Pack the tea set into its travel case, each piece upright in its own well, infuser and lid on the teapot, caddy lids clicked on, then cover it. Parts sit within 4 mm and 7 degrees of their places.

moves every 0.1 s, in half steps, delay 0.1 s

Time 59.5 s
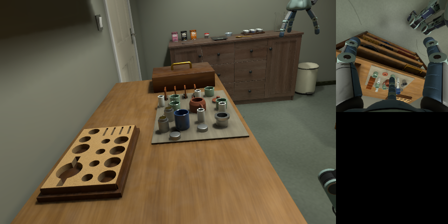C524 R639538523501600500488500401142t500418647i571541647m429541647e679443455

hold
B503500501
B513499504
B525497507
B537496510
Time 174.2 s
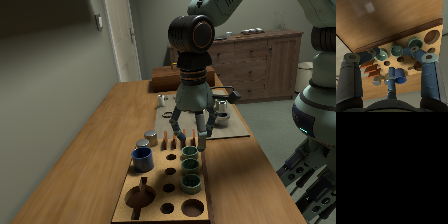C524 R513573384500600500421500439061t500461647i533519647m467519647e576464424

R533488601501492498500
R533494601503492500500
R535498602502492501500
R534500599500492500500
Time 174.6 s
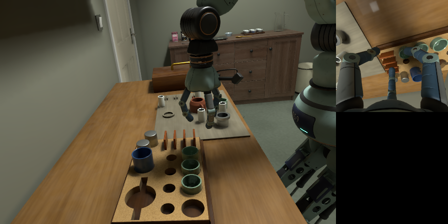C524 R521571406500600500425500434062t500461647i534519647m467519647e584455435

R535502602501492498500
R534506599501492498500
R534508599503492500500
R535510602503492500500
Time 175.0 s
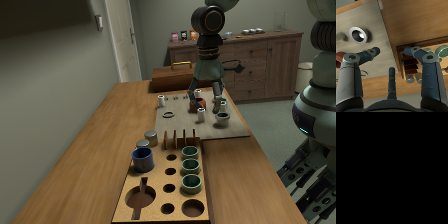C524 R528572428500600500430500429062t500461647i534520647m467519647e590450443

R533512601500492500500
R534516599500492500500
R534518599503492500500
R536520600503492500500
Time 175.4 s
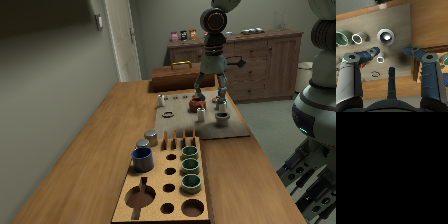C524 R536575449500600499434499425062t500461647i534520647m467519647e594448450

R534522599503492500500
R533526598503492500500
R531530594501492498500
R529534584501494498500
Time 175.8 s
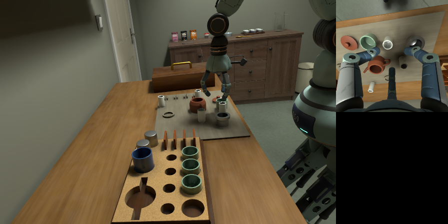C524 R544580471500600500439500421062t500461647i534520647m467519647e593449458

R523534563503496500500
R513532540
R506522521
hold
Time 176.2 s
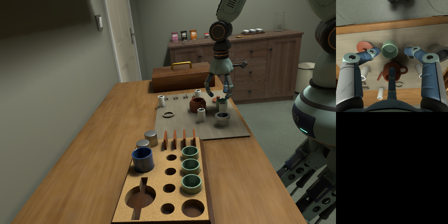C524 R548587483500600500441500419062t500461647i534520647m467519647e589451463

R500502500
hold
hold
R501510498
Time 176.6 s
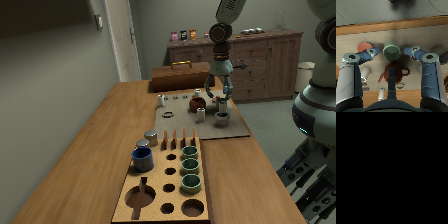C524 R548588483500600501441500419062t500461647i534520647m467519647e588451463

R503520500
R502524501
R500522500t500506500i494497500m505497500
R500520500t500502500i498499500m502499500
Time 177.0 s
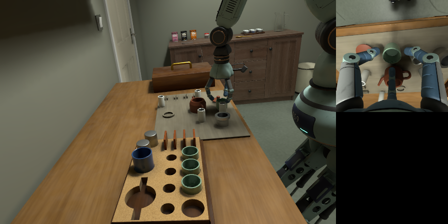C524 R548592483500600500441500419062t500461647i534519647m467519647e585454464

R500516500t500505498i493496498m507496498
Rt500505500i495497500m504497500
Rm504498500
R500500500t500503501i497498501m503498501
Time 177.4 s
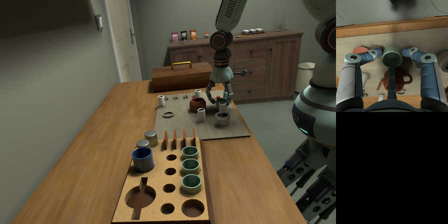C524 R548594483500600501441500419048t500468646i527516646m472516646e584455465

Rt500501500i499499500m501500500
R500498500t500504498i495497498m505497498
R500484500t500508497i490494496m510494496
R500464497t500510497i487493495m512493495
R498438490
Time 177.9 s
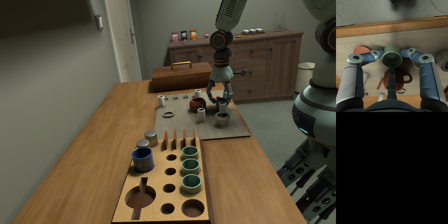C524 R548592483500600500441500419044t500470646i525515646m474515646e587453464

R494418479
R485416456
R479422435500502500500
R473436420498506499500
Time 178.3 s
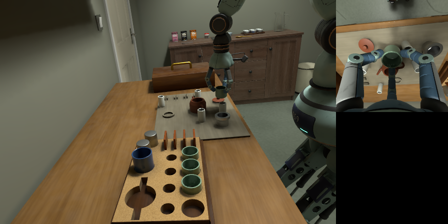C524 R546575476500600501441501419043t500470646i525515646m474515646e599445456

R471448407497506500500
R467460402497506500500
R467468399498506499500
R465476398500506500500
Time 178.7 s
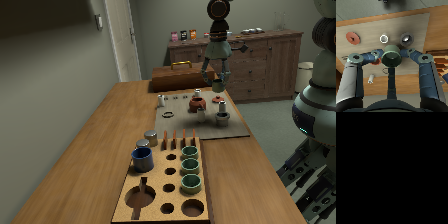C524 R540564456500600501437501422043t500470646i525515646m474515646e603444450

R465482395499506502500
R468488395497506500500
R466492394497506500500
R466496394497504500500i489492495
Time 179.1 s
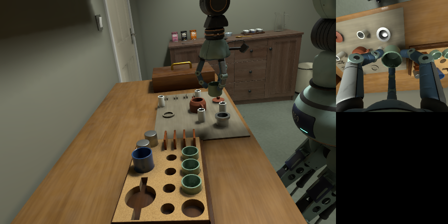C524 R532560434500600502434501425043t500470646i525515646m474515646e599445445

R468500395498506499500
R466502394498506499500
R465504395497506500500
R466508394497506500500
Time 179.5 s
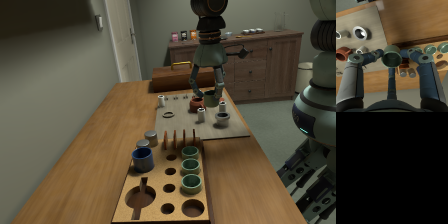C524 R525560411500600502430502428043t500470646i525514646m474515646e590451437

R468512395499506502500
R467514396499506502500
R467516396497506500500
R467522396497506500500
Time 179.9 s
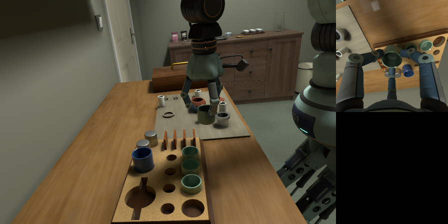C524 R517562388500600501427501432043t500470646i525514646m474515646e581459425

R468524401500504500500
R470528399500504500500
R468534401499506502500
R469542403499506502500
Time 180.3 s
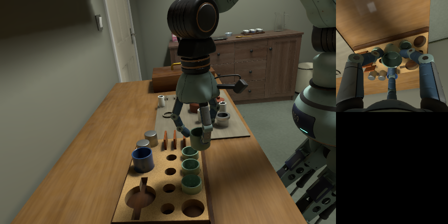C524 R510567366501600502424502435043t500470646i525514646m474515646e572474411

R471548410499506502500
R476554425
R481554445499502502500
R489546467i490493496m511494496
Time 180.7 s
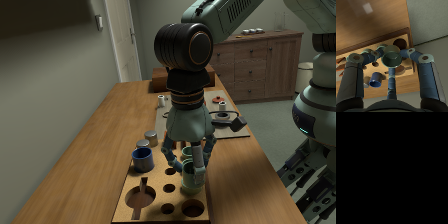C524 R505578348501600502422502437043t500470646i525514646m474515646e567492399

R496536486
R498520496
hold
hold
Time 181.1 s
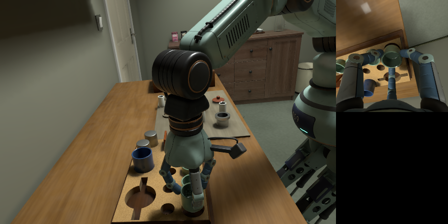C524 R503584344500600502422501438043t500470646i525514646m474515646e566496398

hold
R500502503498500499500
R500506503
R499514502
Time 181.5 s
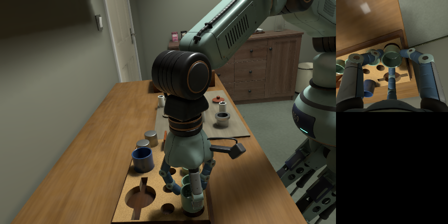C524 R503585345501600501422501438043t500470646i525514646m474515646e565496398

R500520500
R500522500
R500520500
R500516500
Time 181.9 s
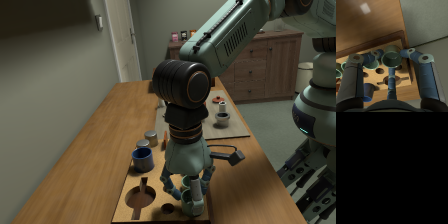C524 R503590345501600501422501438043t500470646i525514646m474515646e565498397

R500514500
R500508500
hold
R500500500
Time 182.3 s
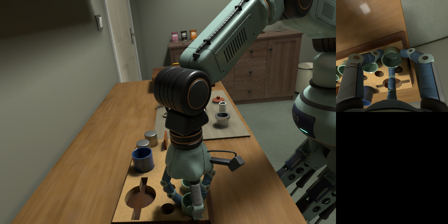C524 R503591345501600501422501438043t500470646i525514646m474515646e564499397

hold
R500500500501500498500t500507497i492495497m508495497
Rt500502499i497498499m503498499
Rt500499500i501500500m499501500
Rt500497500i503502500m497502500
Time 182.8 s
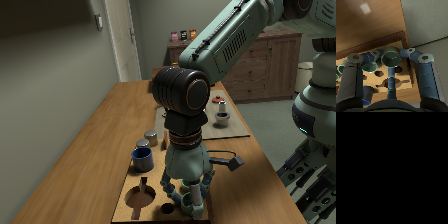C524 R503591345501600501422502438048t500468646i527516646m472516646e564500397

Rt500497500
Rm498501500
R500498500t500497500i504502500m497502500
R500484500t500497500
R500464503
R498444522i502501500
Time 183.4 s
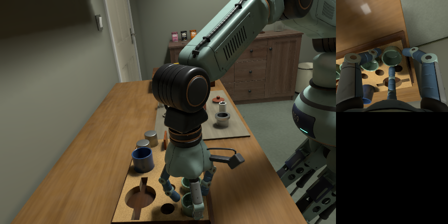C524 R503588345501600501422502438056t500464646i531518646m469518646e565498398

R494436545
R489444572
R485458592500500500500
R485472602t500503500i495498500m504498500
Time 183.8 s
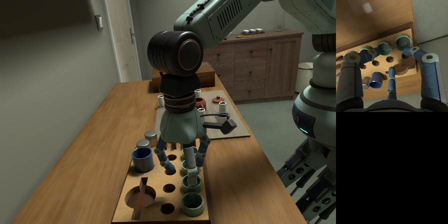C524 R501576359501600501422501437057t500463646i532518646m469518646e566484407

R485480608t500504500i496498500m503498500
R484486609t500504500
R484490609502498501500i497498500m503498500
R484494606t500503501m503499501
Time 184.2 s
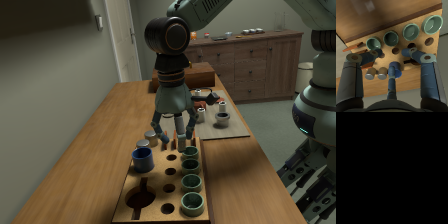C524 R498573383501600501422501437049t500468646i528516646m472516646e567475420

R485496608503500500500t500502500i497498500m503498500
R485498608503500500500t500502500i499499500m501499500
R484500609t500504499i495497499m504497499
R484502609t500501500i500500501m501500500
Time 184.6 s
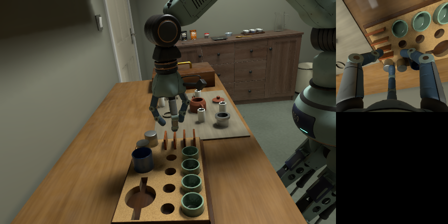C524 R495572407501600502423501437042t500471646i525514646m475514646e567470431

R485502608502500501500m500501500
R485504608i502501501
R484506609
R484508609503498500500
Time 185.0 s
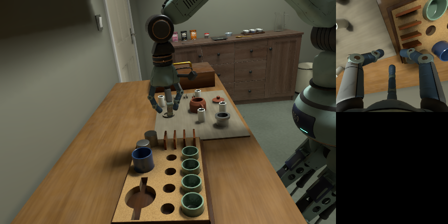C524 R492573431500600502423501437042t500471646i525515647m475515646e566469441

R484508609
R485510608
R487510606502500501500
R485510608
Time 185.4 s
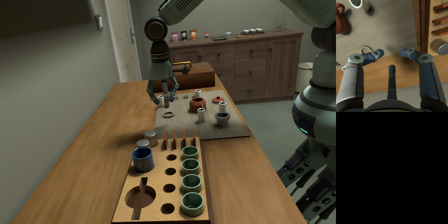C524 R489575454500600502423501436043t500471646i526515647m475515646e564471451

R484512609
R485514608
R485514608502500501500
R487516606
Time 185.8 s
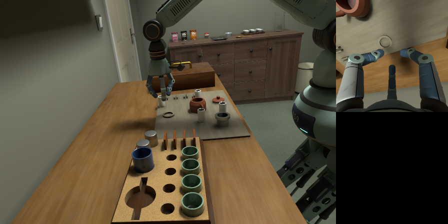C524 R485578478500600502423501436043t500471646i526515647m475515646e561476462

R485518605504498501500
R486520598
R488520586
R493518562
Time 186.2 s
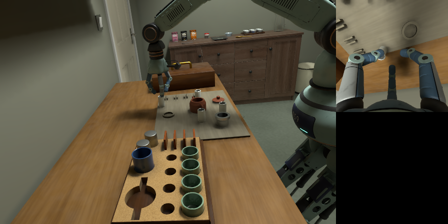C524 R483582499500600504424502435043t500471646i526515647m475515646e557484472

R495516537
R497510519
hold
hold
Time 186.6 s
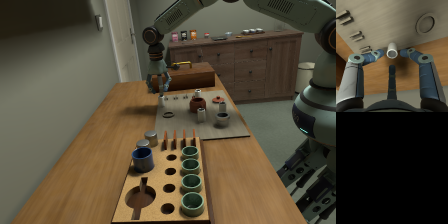C524 R482584505499600504424502435043t500471646i526515647m475515646e557487475

hold
hold
R498510499
R500520500
R500524500
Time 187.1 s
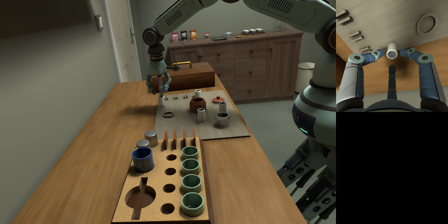C524 R482586505499600504424502435043t500471646i526515647m475515646e556488475

R500524500t500505500i494497499m504497500
R500522500t500511500i490494499m509494500
R500518500t500506500i495497499m504497500
Rt500504498i495497498m505497498
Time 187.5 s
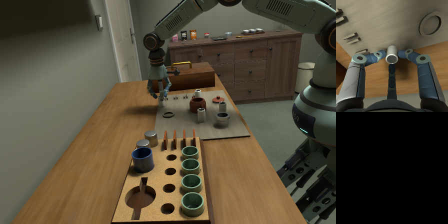C524 R482591505499600504424502435028t500479647i519511646m481511646e555491475

Rt500506497i491495496m508495496
Rt500508497i489494496m511494496
Rm510495496
R501498498
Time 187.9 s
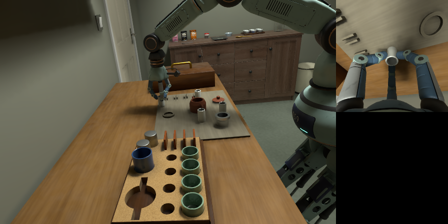C524 R482591505499600504424502435024t500480646i517510646m482510646e555491475

R501488493
R501476483
R503468459500498500500
R506462437
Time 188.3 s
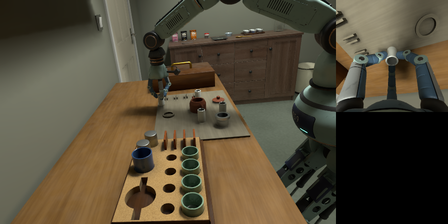C524 R482587500499600504424502435024t500480646i517510646m482510646e556487473

R508460418500496500500
R509460408498494499500
R508462403498494499500
R510466401498494499500
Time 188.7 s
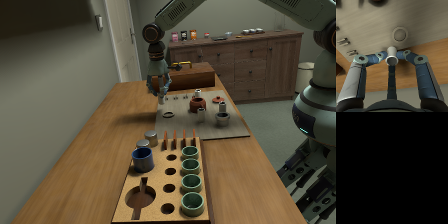C524 R484578481499600504427502432024t500480646i517510646m482510646e560477463

R511468400497494500500
R509470398
R508472400500496500500
R509474398500494500500
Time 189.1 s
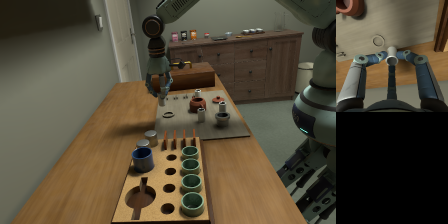C524 R486572459498600504429501429024t500480646i517510646m482510646e564471453

R511478397498494499500
R511480400498494499500
R509484398498494499500
R509486398497494500500
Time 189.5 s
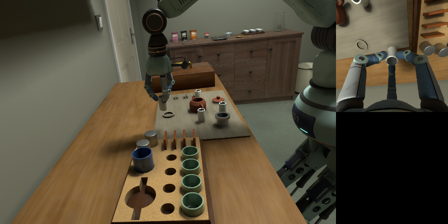C524 R488568437499600504432502426024t500480646i517510646m482510646e567468443

R509488396497494500500
R509494396500494500500i490494495m509495496
R511502397500494500500
R511510397
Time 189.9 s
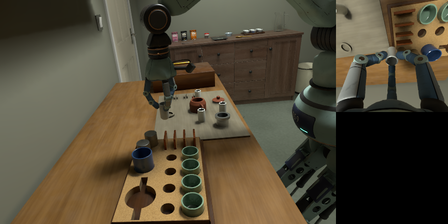C524 R491566414498600503436501423024t500480646i517510646m482510646e567469434

R511524400497496500500
R509540408497494500500
R507552430
R504556454
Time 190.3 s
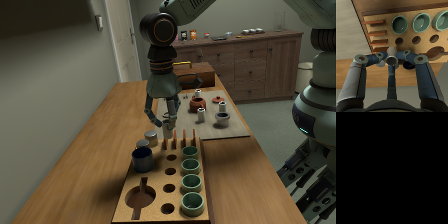C524 R492574395498600503438501421024t500480646i517509646m482510646e565475425

R504548477
R501536493
R500520500
hold
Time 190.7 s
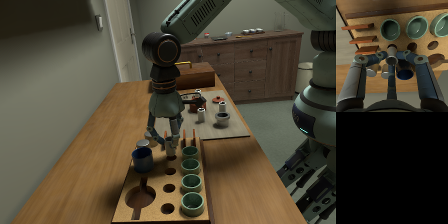C524 R493582392498600502438501421024t500480646i517509646m482510646e563479422

hold
hold
R500502500
R500506500498498499500
R500512500
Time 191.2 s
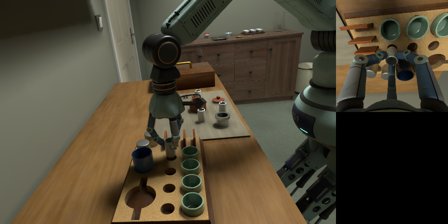C524 R493583392498600502439500421024t500480646i517509646m482510646e563479422

R500518500500500500500
R502522501
R503522500
R500518500
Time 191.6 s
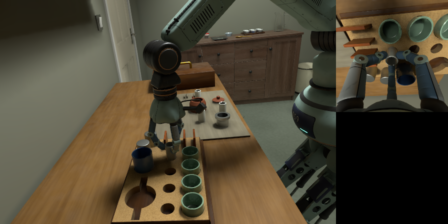C524 R493587392498600502439500421024t500480646i517509646m482510646e561481422

R500514500
hold
R500502500
hold
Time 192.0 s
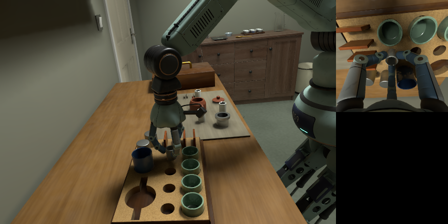C524 R493589392498600502439500421025t500479646i517510646m481510646e561482422

hold
Rt500503499i495497498m505498498
Rt500499500i499500500m501500500
Rt500498500i502501500m498501500
Rt500497500i502501500m498501500
hold
Rt500499500
R500492500t500497500i504502500m498502500
R500476503i504503500m497502500
R504456514m497502501
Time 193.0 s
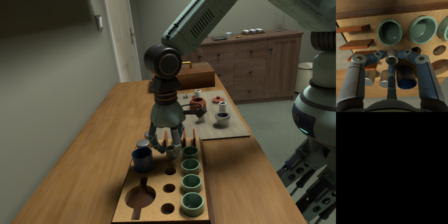C524 R493588392498600502439500421033t500475646i521512646m479512646e562481422

R509440533t500498501
R515436557500502500500i501501501
R523448579
R524460596500502500500t500498500i502501500m498501500
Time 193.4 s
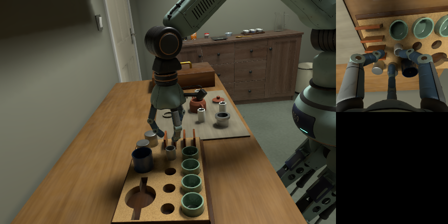C524 R495576401498600501438500422039t500472647i523514647m476513647e568470429

R526472603501504498500i502501500
R528484604500504497500m498501500
R528490604m499501500
R526496606501502498500
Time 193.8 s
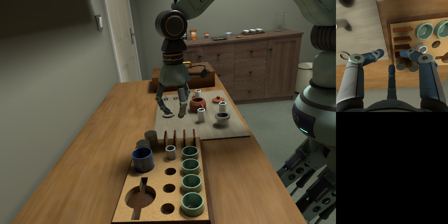C524 R501570423498600500436499423042t500471647i525515647m475514647e574461440

R528500607501504498500
R528504607
R528506604501502498500
R528508604503504500500
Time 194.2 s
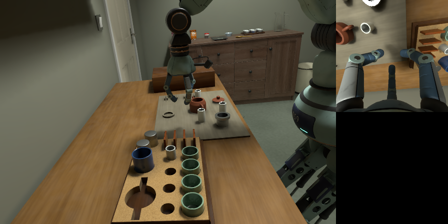C524 R508571447499600500435500424043t500471647i525515647m474515647e578457449

R528510604
R529512605500504500500
R529514605
R528518604501502498500
